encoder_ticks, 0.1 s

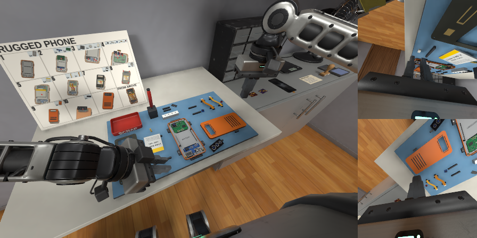R joints 85 68 -72 108 92 -103 -126, 407 -328 140, 0 0 -100, 24 97 0, 0. L joints 82 41 -105 140 49 -43 32, 274 -20 47, 12 -67 -74, 98 18 0, 16. Torso joints 383. Base. Head -15 47. Camera 117 -20 405, 65 -17 -74, -26 -97 0
3011,2823,1234,3276,3096,871,609,0,2980,2509,855,3636,2610,1555,2409,16,383,0,0,2048,1879,2588

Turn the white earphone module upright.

3011,2823,1234,3276,3096,870,609,0,2974,2508,853,3631,2604,1555,2410,16,383,0,0,2048,1877,2588
